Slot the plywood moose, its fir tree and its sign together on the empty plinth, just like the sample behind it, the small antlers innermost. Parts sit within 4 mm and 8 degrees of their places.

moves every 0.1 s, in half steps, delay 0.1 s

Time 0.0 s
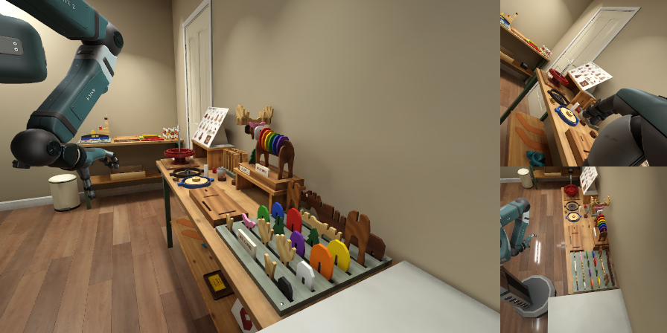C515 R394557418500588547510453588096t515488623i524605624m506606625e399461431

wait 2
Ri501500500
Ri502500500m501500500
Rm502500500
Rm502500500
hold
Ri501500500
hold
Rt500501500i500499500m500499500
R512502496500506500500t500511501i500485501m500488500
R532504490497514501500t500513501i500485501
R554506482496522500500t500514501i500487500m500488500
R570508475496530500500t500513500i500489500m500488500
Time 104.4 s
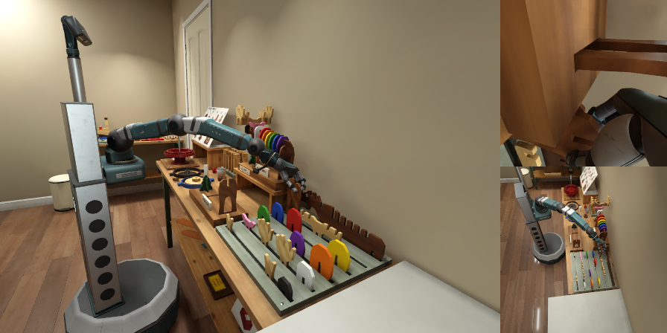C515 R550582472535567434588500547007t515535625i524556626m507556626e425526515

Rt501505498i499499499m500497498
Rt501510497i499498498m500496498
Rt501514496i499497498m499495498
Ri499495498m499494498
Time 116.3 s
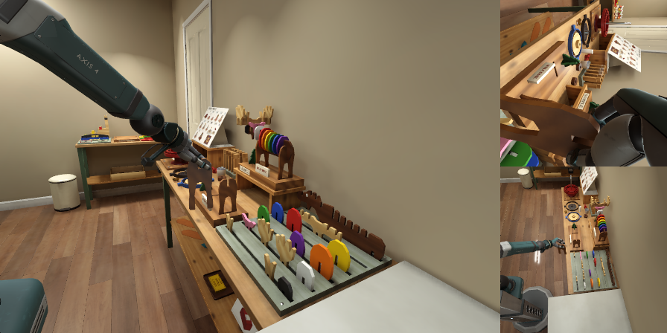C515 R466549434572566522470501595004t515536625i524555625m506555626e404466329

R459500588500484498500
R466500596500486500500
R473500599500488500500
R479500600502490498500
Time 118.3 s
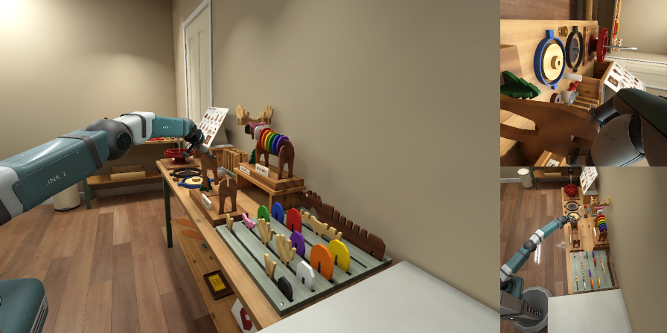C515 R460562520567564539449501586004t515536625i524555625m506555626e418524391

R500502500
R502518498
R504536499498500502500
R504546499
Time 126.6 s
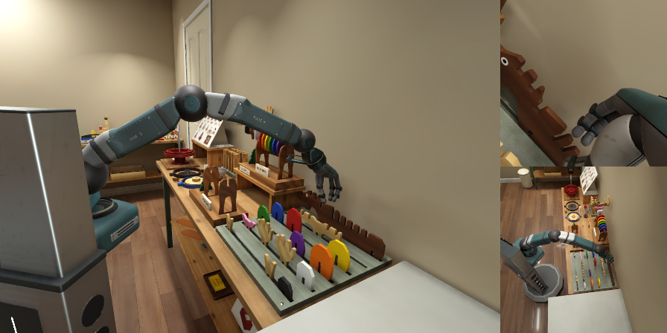C515 R572580446509598482588500547024t515527625i524566626m506567625e461502419

hold
R500500500
hold
hold
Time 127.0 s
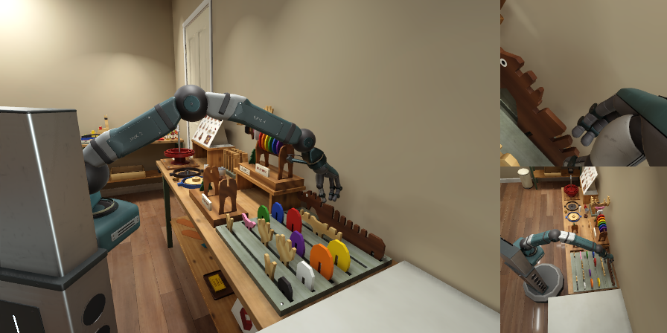C515 R572580446509598482588500547024t515527625i524566626m506567625e461502419

hold
hold
hold
R526496507
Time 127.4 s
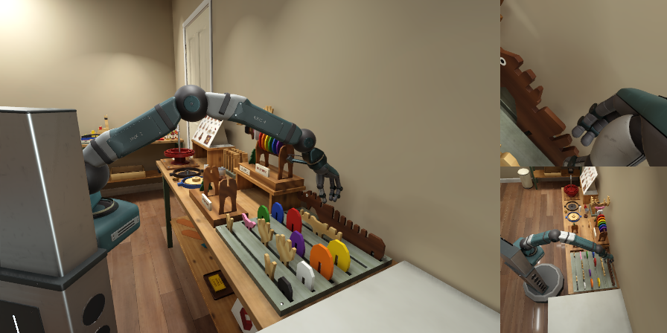C515 R572580446509598482588500547024t515527625i524566626m506567625e461502419

R550498512
R548532513
R533564507
R515580503
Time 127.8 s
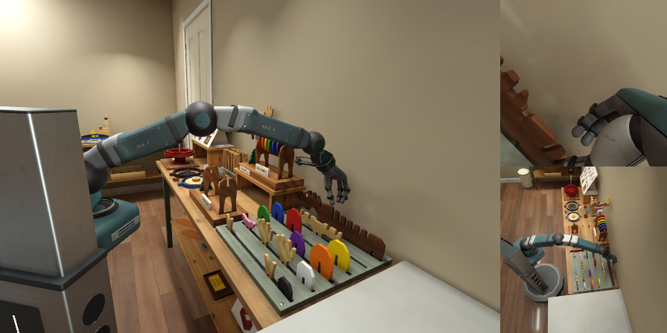C515 R581586448509598482588501547024t515527625i524566626m506567625e468516421

R505582502
R501568502
R500548500
R500526500
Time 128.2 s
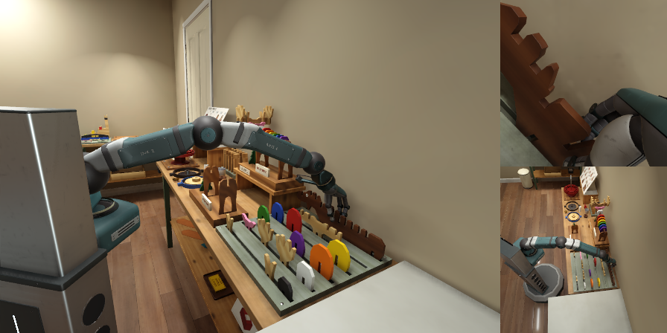C515 R582601448509598482588500547024t515527625i524566626m506567625e471523422

hold
hold
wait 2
Rt501506500i500494500m500495500
hold
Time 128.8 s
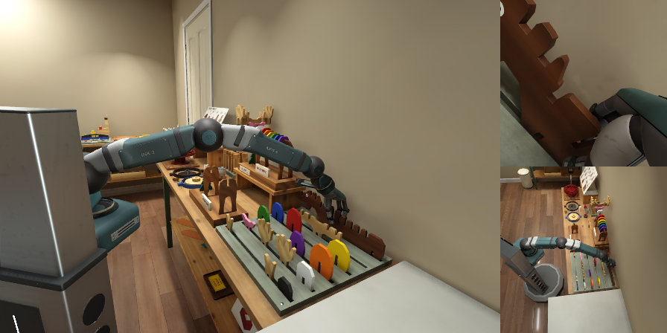C515 R582602448509598482588500547024t515528625i524566626m506566625e471524422

Rt500506500i500494500m500495500
Rt500505500i500494500m500495500
Rt500505500i500494500m500495500
Rt500505500i500494500m500495500
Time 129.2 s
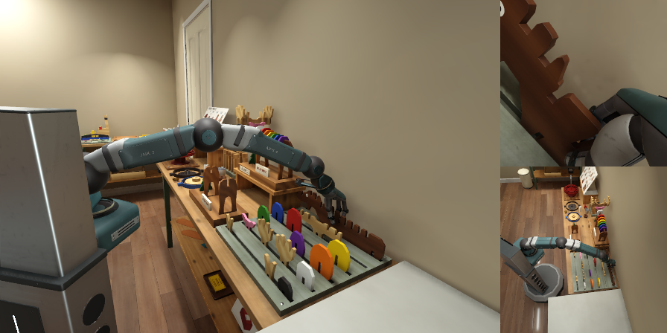C515 R582602448509598482588500547009t515535625i524558626m506560625e471524422

Rt500501500i499498500m500495500
Rt500503499i499497499m500499500
Rt501509497i499495498m500498498
Rt501516495i499493497m499496497
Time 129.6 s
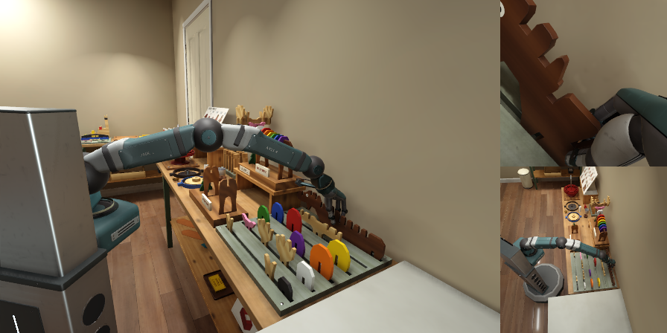C515 R582602448509598482588500547006t515535625i524556626m507556626e471524422

Rt502519493i498491496m499493496
hold
hold
Rt501516494i498490497
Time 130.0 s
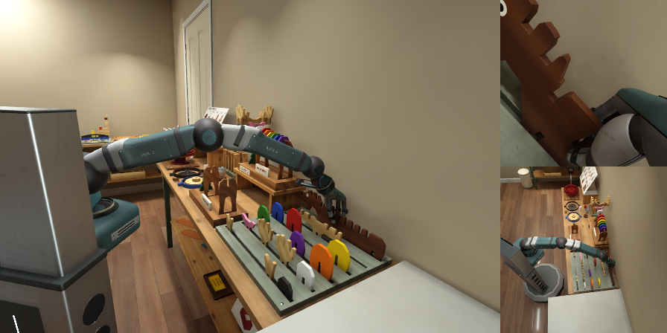C515 R582602448509598482588500547004t515537624i524556626m506556625e471524422

hold
hold
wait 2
R499498498
R502494492
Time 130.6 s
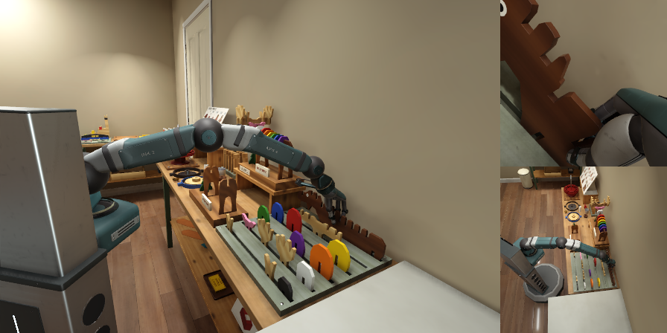C515 R582602448509598482588500547004t515537625i525556626m506556625e471524422

R507486487500502500500
R505466488
R500448491
R491430480500502500500
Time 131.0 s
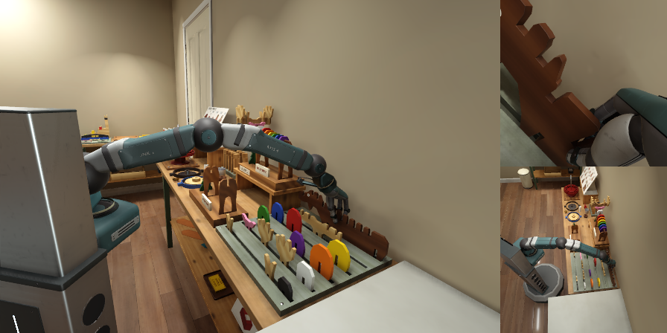C515 R583597446509598482589500546004t515537625i525555626m506556625e470521420

R484420461500506500500
R479420443500508500500
R471426434500508500500
R454438431500508500500
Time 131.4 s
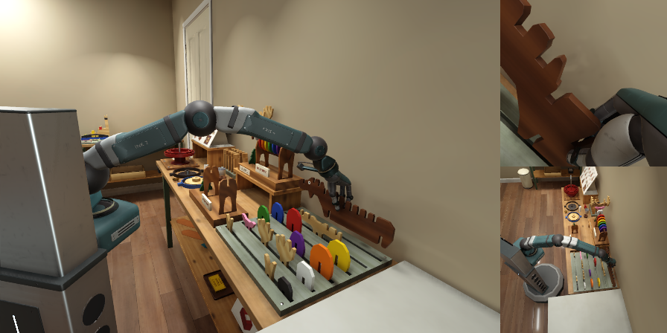C515 R579581437509598482591500542004t515537624i525555626m506557625e464506415

R440446434500508500500
R427452439501508502500
R420456443499508503500
R417460447499506503500
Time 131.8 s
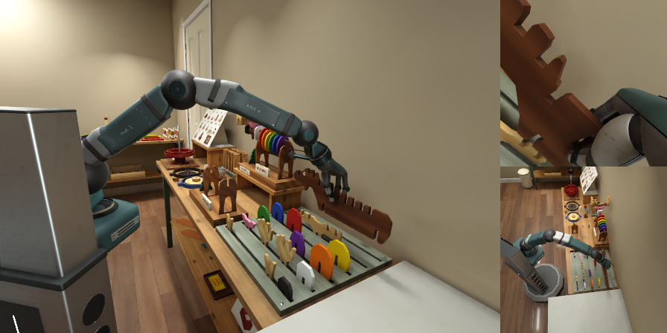C515 R565570423508598481593499536004t515537624i525555626m506557625e450487409

R416462449498506501500
R413464451500508500500
R411466452501508502500
R412468454499508503500
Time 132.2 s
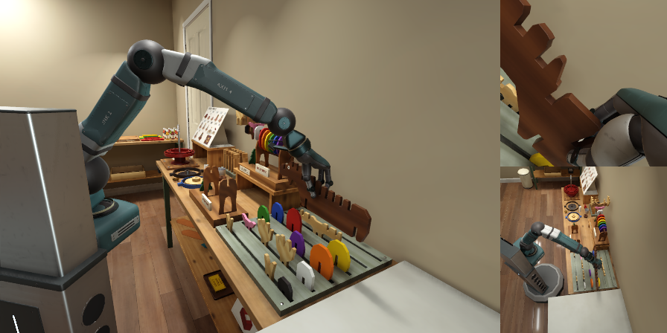C515 R547562412507598481595499531004t515537624i525555626m506557625e433474405

R412468454499508503500
R410468455499508503500
R408468454499510503500t503517494m500493497
R409470456501510502500
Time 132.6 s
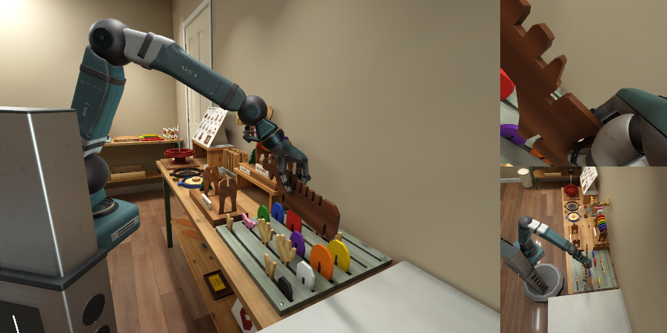C515 R527555403506598480597499525004t515537624i525555626m506557625e413467403

R411472457500510500500
R421474463498508501500
R436478469499508503500
R465488480
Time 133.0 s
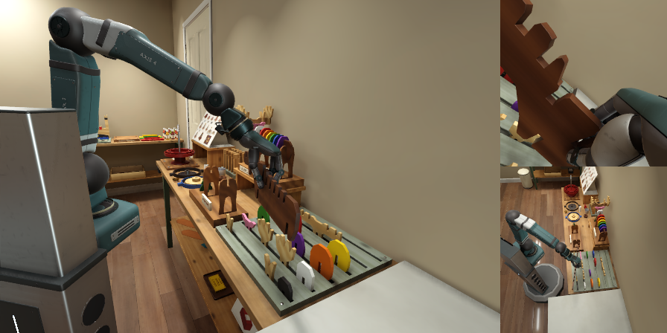C515 R508549395505598480598499518004t515537625i525555626m507557625e395464403

hold
R501500497
hold
R499498498 B500500501
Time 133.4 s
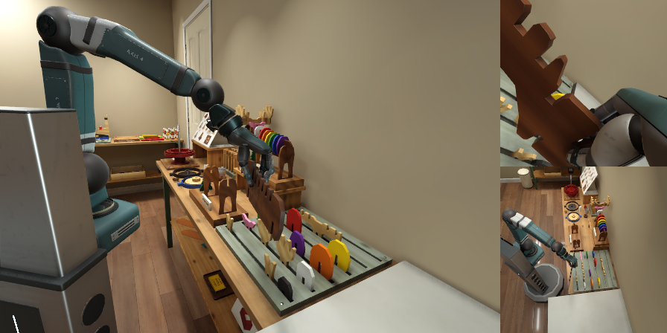C515 R506548393503598480599500517004t515537625i525555626m507557625e394464403

B500500506
B500500516
B500500529
B501500540
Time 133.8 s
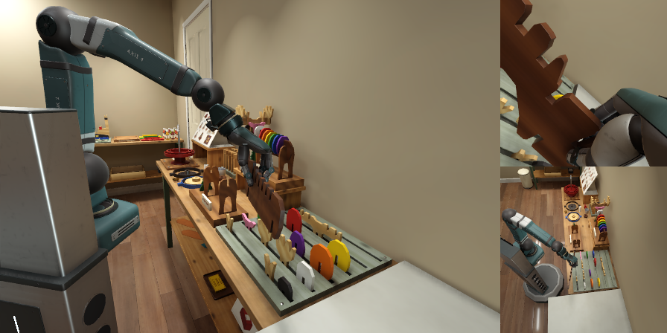C515 R505548397504598480598500520004t515537625i525555626m507557625e393464403

R501498502 B501500550
B500500559
B500500565
B501500570
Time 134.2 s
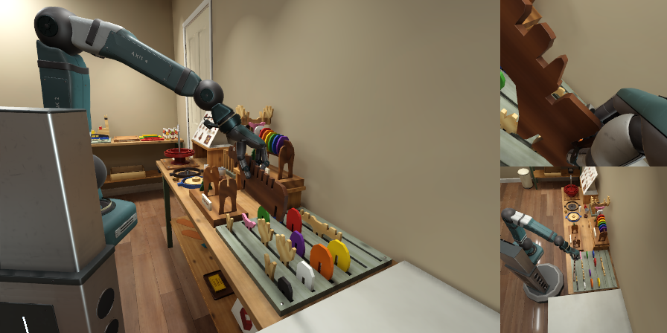C515 R503548415507598481593500536004t515537625i525555626m507557625e391464403

R499500502 B501500574
B501500578
B501500577
B501500575
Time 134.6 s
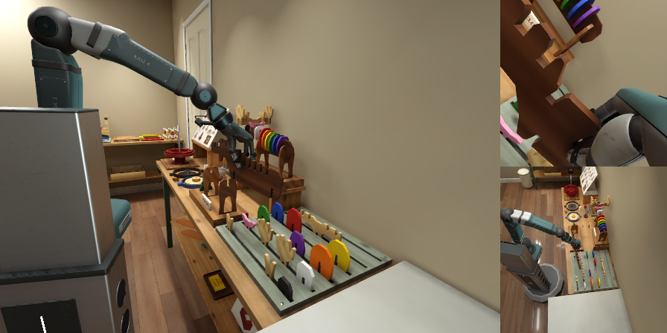C515 R493548440511598483583500556004t515537625i525555626m507557625e387464403

B501500572
B501500567
B501500560
B501500552
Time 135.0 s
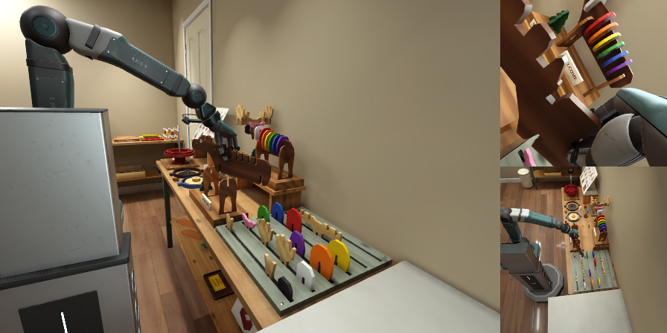C515 R480548461515598486569500572004t515537625i525555626m507557625e384464402

R500498500 B501499542
B501499532
B501499520
R500500500 B501499508
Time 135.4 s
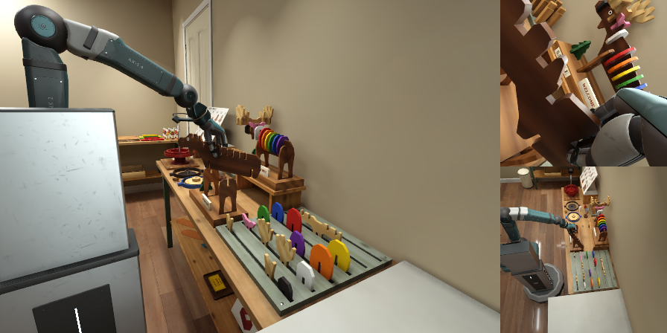C515 R470548472516598488560500580004t515537625i525555626m507557625e382464402

R502500499 B505499499
B514499492
Rt504517494i497490496 B524499489
B534499489
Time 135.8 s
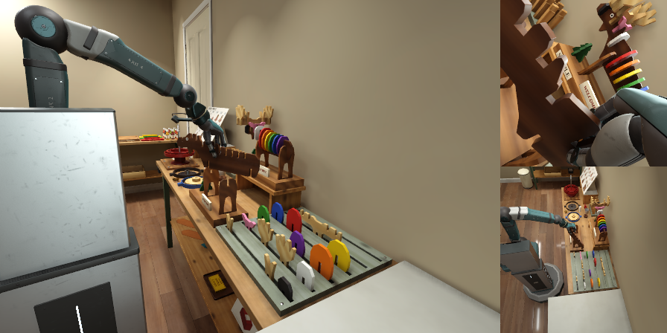C515 R471548472516598487562500578004t515537625i525555626m507557625e380464407

B543500486
B550500481
B556499476
B561499471
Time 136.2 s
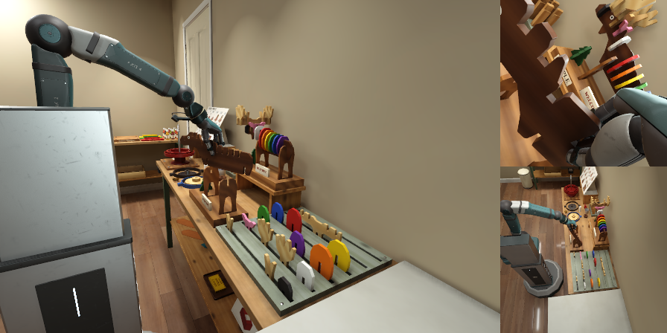C515 R467548484515598486568500574004t515537625i524555626m507556625e371464426

B565499469
B567499467
B566499466
R500498498 B564500466
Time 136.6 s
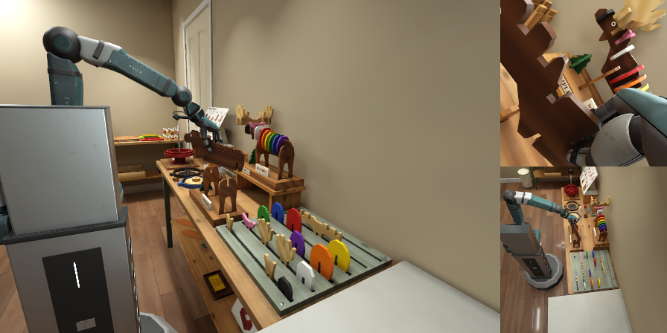C515 R462548500514598485575500566004t515537625i524555626m507556625e361464453

B562500467
B557500467
B550500469
B542500474
